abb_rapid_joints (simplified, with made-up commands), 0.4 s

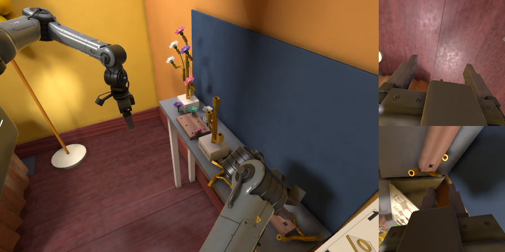R joints 39 25 -35 88 -57 -85 -38, 640 -252 109, 56 -37 -74, 76 58 28, 28. L joints 91 75 -112 120 -71 -10 134, 350 381 69, 0 0 -100, 0 -100 0, 94. Torso joints 416. Base. Camera 304 -388 616, 32 70 -64, 90 -43 -3
T_ROB_R: MoveAbsJ [39.0,25.1,-35.0,87.7,-56.6,-85.1,-38.0], v10, fine, tool0;
T_ROB_R: g_MoveTo 28.2;
T_ROB_L: MoveAbsJ [91.3,75.0,-112.5,120.4,-71.3,-10.2,133.6], v10, fine, tool0;
T_ROB_L: g_MoveTo 94.0;
Set_torso [416.4];
Set_base [0.0,0.0,0.0];

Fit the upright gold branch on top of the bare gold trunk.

T_ROB_R: MoveAbsJ [42.0,25.7,-34.5,83.1,-65.3,-80.4,-48.3], v50, fine, tool0;
